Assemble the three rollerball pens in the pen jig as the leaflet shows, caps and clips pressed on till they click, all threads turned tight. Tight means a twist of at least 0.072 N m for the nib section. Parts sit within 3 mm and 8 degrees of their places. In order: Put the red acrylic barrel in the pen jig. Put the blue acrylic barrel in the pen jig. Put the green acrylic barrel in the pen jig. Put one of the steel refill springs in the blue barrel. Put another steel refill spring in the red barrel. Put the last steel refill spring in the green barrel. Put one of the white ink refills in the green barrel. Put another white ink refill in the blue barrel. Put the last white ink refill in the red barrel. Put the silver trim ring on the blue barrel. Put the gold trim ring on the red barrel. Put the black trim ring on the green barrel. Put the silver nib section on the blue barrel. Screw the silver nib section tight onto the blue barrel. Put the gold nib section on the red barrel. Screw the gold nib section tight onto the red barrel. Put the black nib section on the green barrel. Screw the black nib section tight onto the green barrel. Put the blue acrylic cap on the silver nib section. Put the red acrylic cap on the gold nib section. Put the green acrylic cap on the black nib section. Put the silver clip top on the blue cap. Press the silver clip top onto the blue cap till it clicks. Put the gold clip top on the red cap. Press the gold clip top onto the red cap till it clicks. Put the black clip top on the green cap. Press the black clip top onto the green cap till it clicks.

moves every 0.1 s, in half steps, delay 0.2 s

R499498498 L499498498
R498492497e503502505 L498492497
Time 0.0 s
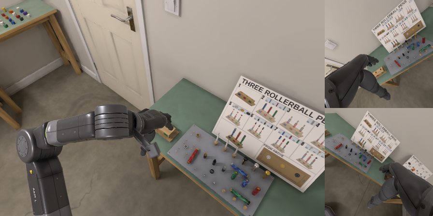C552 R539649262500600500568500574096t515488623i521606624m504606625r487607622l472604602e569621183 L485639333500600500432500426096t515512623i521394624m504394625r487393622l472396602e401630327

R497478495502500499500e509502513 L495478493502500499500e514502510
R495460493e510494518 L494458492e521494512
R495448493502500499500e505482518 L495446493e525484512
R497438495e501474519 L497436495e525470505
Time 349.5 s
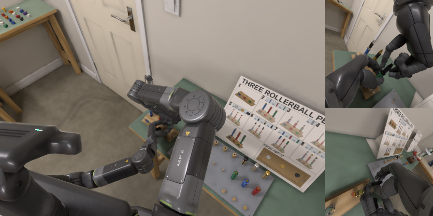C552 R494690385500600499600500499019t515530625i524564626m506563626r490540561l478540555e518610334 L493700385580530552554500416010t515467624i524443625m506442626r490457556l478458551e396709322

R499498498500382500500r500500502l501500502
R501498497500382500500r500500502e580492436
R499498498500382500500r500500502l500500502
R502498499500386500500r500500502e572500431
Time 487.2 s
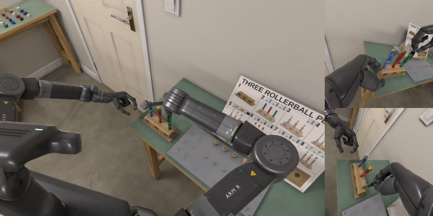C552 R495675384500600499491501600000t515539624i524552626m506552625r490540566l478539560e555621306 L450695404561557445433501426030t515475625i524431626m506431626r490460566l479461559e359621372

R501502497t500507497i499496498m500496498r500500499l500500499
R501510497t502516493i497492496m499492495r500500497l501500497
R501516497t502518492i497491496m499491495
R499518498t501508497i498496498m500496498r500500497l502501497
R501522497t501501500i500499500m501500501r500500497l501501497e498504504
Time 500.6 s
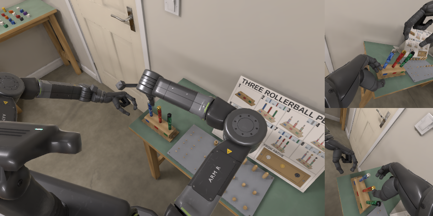C552 R479663393500600500502500600040t515519625i524574626m507574625r490540564l478539557e542613320 L450695404561557445433501426030t515475625i524431626m506431626r490460566l479461559e359621372

R521482464498488501500
R509488482
hold
hold
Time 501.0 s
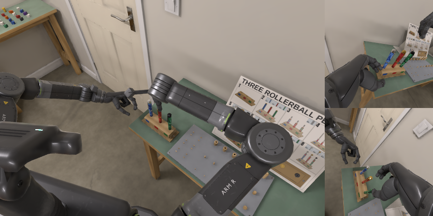C552 R485658383500600500491500600040t515519625i524574626m507574625r490540566l479539560e551613310 L450695404561557445433501426030t515475625i524431626m506431626r490460566l479461559e359621372

hold
hold
hold
hold
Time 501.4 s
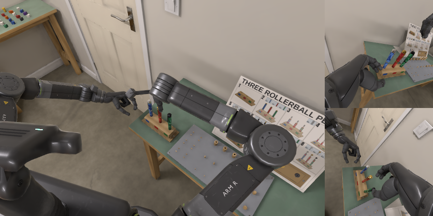C552 R486658383500600500490500599040t515519625i524574626m507574625r490540566l479539560e551613309 L450695404561557445433501426030t515475625i524431626m506431626r490460566l479461559e359621372

hold
hold
hold
hold
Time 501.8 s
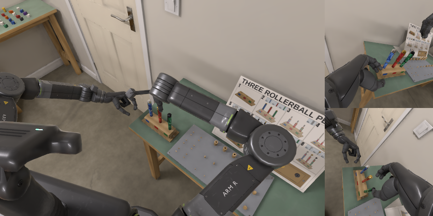C552 R486658383500600500490500599040t515519625i524574626m507574625r490540566l479539560e551613309 L450695404561557445433501426030t515475625i524431626m506431626r490460566l479461559e359621372

hold
hold
hold
hold
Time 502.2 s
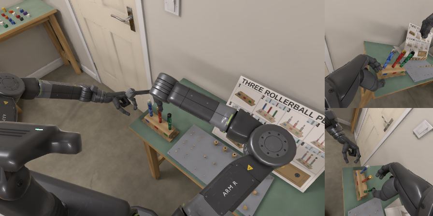C552 R486658383500600500490500599040t515519625i524574626m507574625r490540566l479539560e551613309 L450695404561557445433501426030t515475625i524431626m506431626r490460566l479461559e359621372

done
